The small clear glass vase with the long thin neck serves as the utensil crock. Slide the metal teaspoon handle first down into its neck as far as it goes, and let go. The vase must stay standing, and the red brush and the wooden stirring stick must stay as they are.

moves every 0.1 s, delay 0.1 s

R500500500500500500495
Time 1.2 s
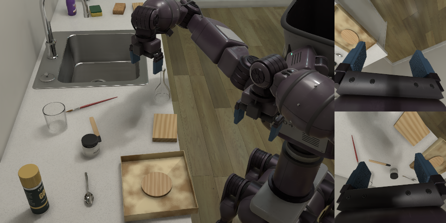C539 R483676522500600500577500436094e521658596 L562667431501600499577499436094e617633366

R497503494500504499500e492503495
R493507483501510499490e481504487
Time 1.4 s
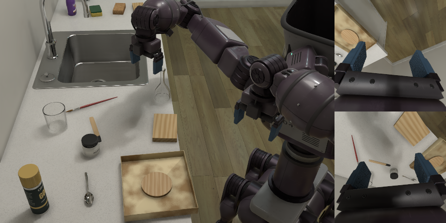C539 R483676522500600500576500434094e520658596 L562667431501600499577499436094e617633366

R487512469502517498500e469504476
R483516457503522497492e464497467
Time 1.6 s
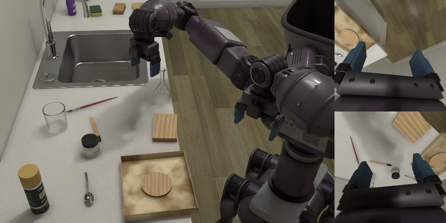C539 R481678516501600501568500427084e515659591 L562667431501600499577499436094e617632366

R481519450503526496500e462495461
R481520448503529495495e464494458
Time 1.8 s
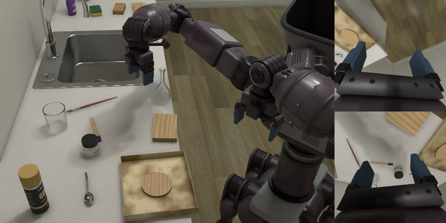C539 R477682506504600503554501416079e507658583 L561667431501600500577499436094e617633366

R481520448502530495500e467495457
R481521447501529495495
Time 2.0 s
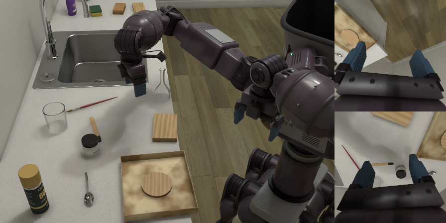C539 R474686496509600504535501406074e500657574 L562667432501600499577499436094e617633366

R481521447501529495500
R482522447500530495495
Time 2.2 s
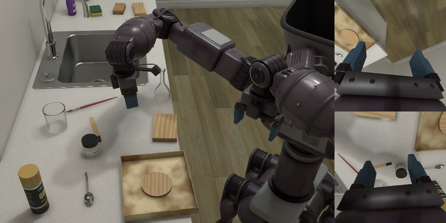C539 R470690485513599503515501401069e495655565 L562667431501600499577499436094e617633366

R482522448499530495500
R482523448499530495496
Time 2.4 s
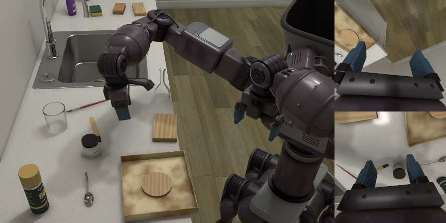C539 R466695474517599500494501400064e491653556 L562667431501600499577499436094e617633366

R482523448499530495500
R482523449498530495495e489494456
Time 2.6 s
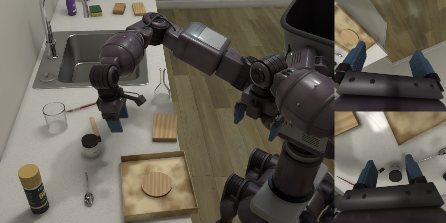C539 R463699464520598496473501404060e488652546 L562667431501600499577499436094e617633366

R482522450497531496500e492495458
R482522451496531496495
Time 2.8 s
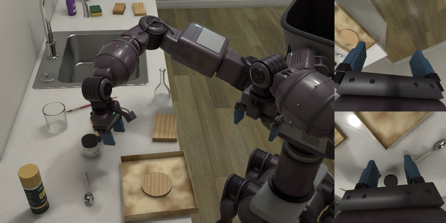C539 R459704453521597490453501411055e486651537 L562667431501600499577499436094e617633366

R483523452496530496500
R482524453496530496495
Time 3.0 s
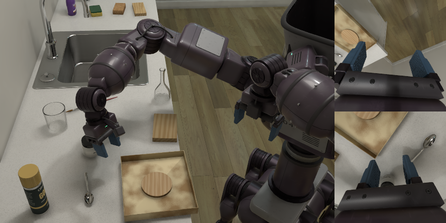C539 R456708444522596483436501423050e485651529 L562667431501600499577499436094e617633366

R482523454496530497500
R482523455495530498500
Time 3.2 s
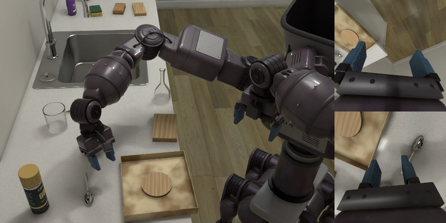C539 R453713434520595477421501438045e484652521 L561667431501600499577499436094e617633366

R483523457495529498500
R483523460495528499500
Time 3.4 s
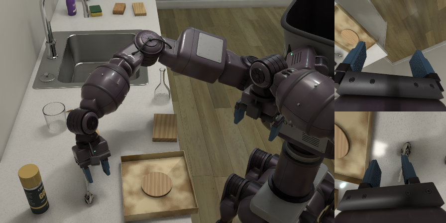C539 R450718425516594470410501455045e484654513 L562667431501600499577499436094e617633366

R485520467496521499500
R489516476
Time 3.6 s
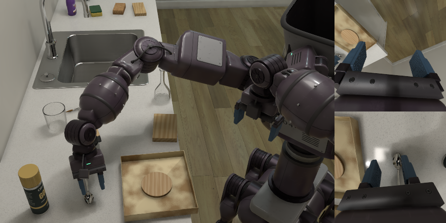C539 R447722418511593466404501471045e484657507 L562667431501600500577499436094e617633366

R493510485
R497505493499500501500
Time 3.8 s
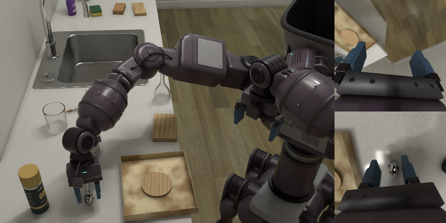C539 R445725415511593465404501473045e485659503 L562667431501600499577499436094e617633366

hold
hold
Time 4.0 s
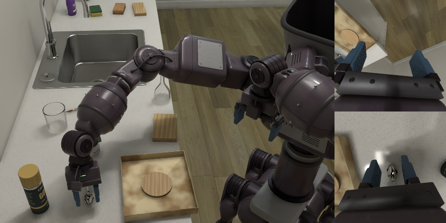C539 R445725414510593464404500473045e485659502 L562667431501600499577499436094e617633366

hold
R499501501
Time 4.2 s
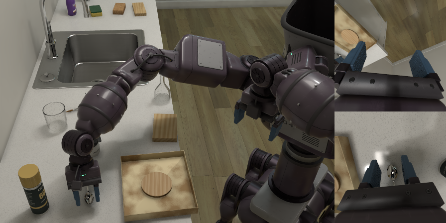C539 R445725414510593464404500473045e485659502 L562667431501600500577499436094e617633366

R499504506
R498508511
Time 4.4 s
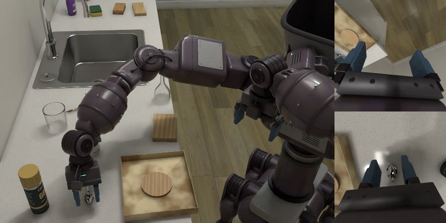C539 R445725415510593464404500473045e485659503 L562667431501600500577499436094e617633366

R498513513500501500500
R498516511
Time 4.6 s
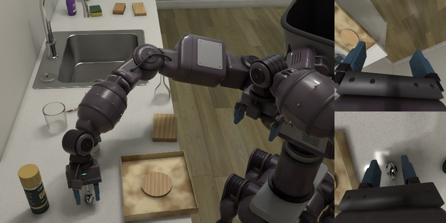C539 R444728417510593464404500473045e484659505 L562667431501600499577499436094e617633366

R499516507
R500513504e498508503
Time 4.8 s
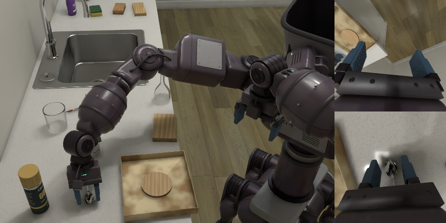C539 R444731419510593464404500473045e484660506 L562667431501600500577499436094e617633366

R500507501
hold
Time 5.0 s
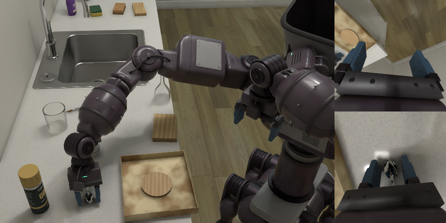C539 R444733420510593464404500473045e483662507 L562667431501600500577499436094e617632366

R500501500
R500501500500500500493
hold
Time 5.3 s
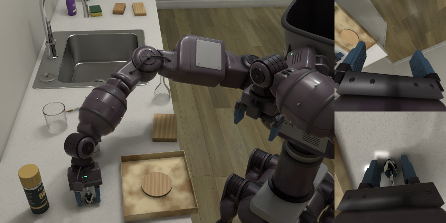C539 R444733420510593464404500473045e483662507 L562667431501600500577499436094e617633366

hold
hold
hold
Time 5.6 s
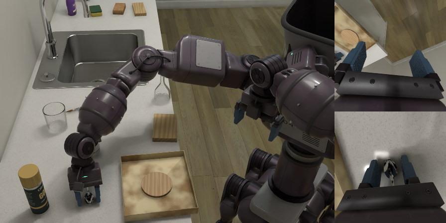C539 R444733420510593464404500473041e483662507 L562667431501600500577499436094e617633366

R500501499500500499493
hold
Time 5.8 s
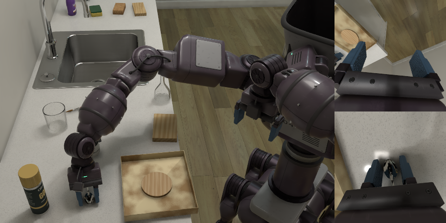C539 R444733420510593464404500473032e483662506 L562667431501600500577499436094e617633366

R501501499500500500493
hold
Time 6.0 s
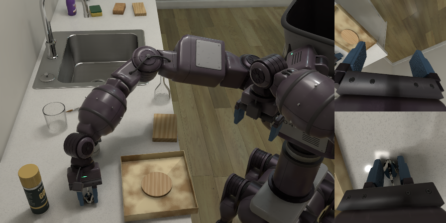C539 R444733420510593464404500473028e483662506 L562667431501600500577499436094e617632366

R501501500500500500493
hold
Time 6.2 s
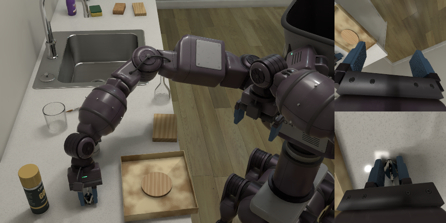C539 R444733419510593464404500473028e483662506 L562667431501600500577499436094e617633366

hold
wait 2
R501489504
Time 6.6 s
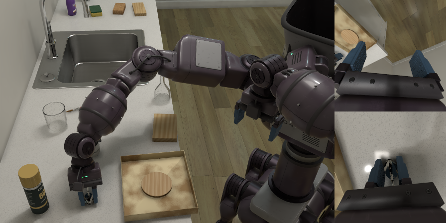C539 R444733419510593464404500473028e483662506 L562667431501600500577499436094e617633366

R503478508498500500500
R506467515491502500500
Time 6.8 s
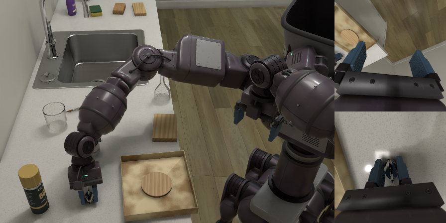C539 R445729421510592463404500474028e483660509 L561667431501600500577499436094e617633366

R511465521485504499500e502481552
R513464530481505499500e504483563
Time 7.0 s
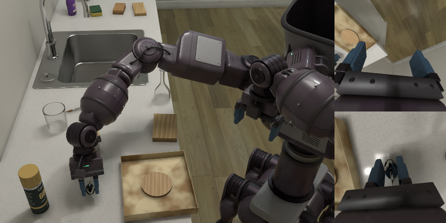C539 R447722425509588454403497476028e483656519 L562667431501600500577499436094e617632366

R516464535481504499500e509487570
R518464541481504499500
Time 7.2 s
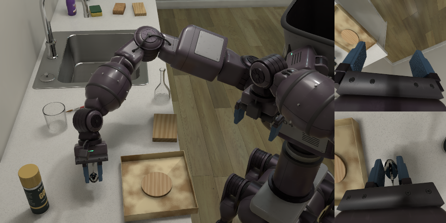C539 R449715432508581442402495480028e485653533 L561667431501600500577499436094e617633366

R519465544482504499500
R519467546483504499500
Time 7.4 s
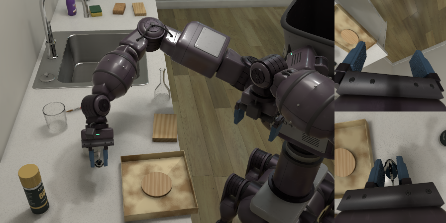C539 R453708441506573432402493484028e488653548 L562667431501600500577499436094e617633366

R520469546484504499500
R521470547484504499500
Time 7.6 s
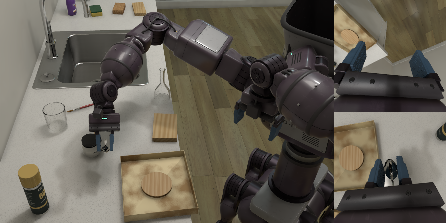C539 R457701450505565424401492487028e493656563 L561667431501600500577499436094e617633366

R521471548485503499500
R520472549486503499500e538523558
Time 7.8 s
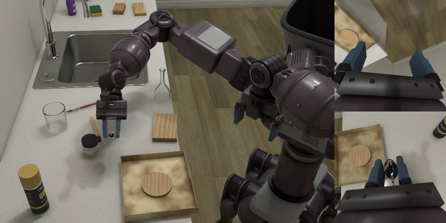C539 R461695460503556417401492491028e500661576 L562667431501600500577499436094e617633366

R520472549486503499500
R521474550486503499500
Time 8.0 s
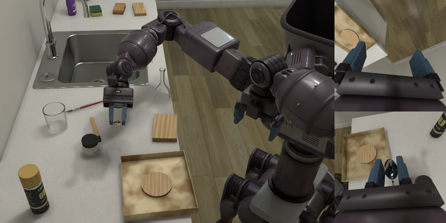C539 R465690470501548412400492494028e508666587 L562667431501600500577499436094e617633366

R521474551486503499500
R521476551486503499500e549536539
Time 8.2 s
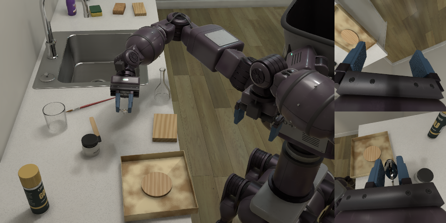C539 R470685480499539408400492497028e517673596 L562667431501600500577499436094e617633366

R521476551486503500500e550540533
R522477552486503500500e550551526
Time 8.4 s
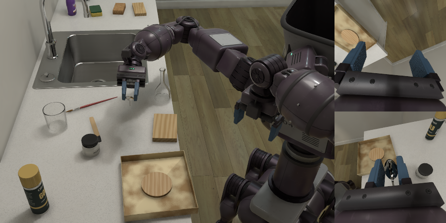C539 R474680490497530405400493501028e527681603 L562667431501600500577499436094e617633366

R521478553486503500500e548558518
R521479553485503499500e546563510
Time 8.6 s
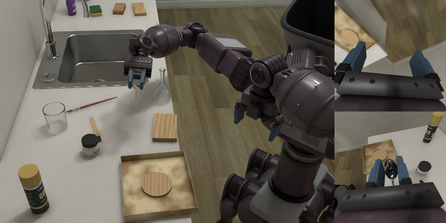C539 R478675501495521402400493504028e537692607 L562667431501600500577499436094e617633366

R522480553485503499500e542560502
R522481554485503499500e537561494
